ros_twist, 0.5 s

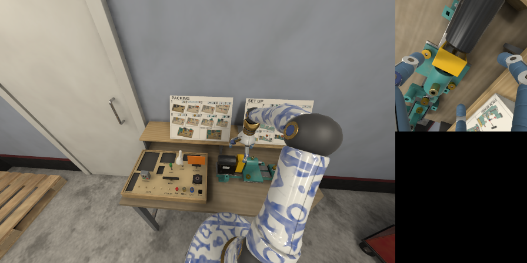R 536 -68 214, 0 0 -100, 100 0 0, 122, tips 0 -69 147, 59 34 147, -60 35 146. Base. Head 4 42. Camera 23 157 812, 74 5 -67, 7 -100 0

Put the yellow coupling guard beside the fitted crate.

twist: {linear: {x: 0.004, y: 0.000, z: -0.060}, angular: {x: 0.02, y: -0.03, z: 0.00}}
gripper: {position: 0.122}
thumb: {thumb_x: 0.000, thumb_y: 0.000, thumb_z: 0.000}
index: {index_x: 0.000, index_y: 0.000, index_z: 0.000}
middle: {middle_x: 0.000, middle_y: 0.000, middle_z: 0.000}
cmd_vel: {linear: {x: 0.000, y: 0.000}, angular: {z: 0.000}}
head: {pan: 0.00, tilt: 0.00}
